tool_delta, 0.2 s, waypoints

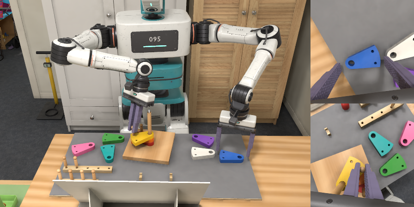R -101 765 1025, -20 95 -24, -76 0 65, 12. L 300 825 957, 0 100 0, -95 0 32, 108. Base. Camera 1681, -1 53 85, 100 1 0

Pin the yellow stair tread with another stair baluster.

R499500502500500500515 L500500500 B500500500
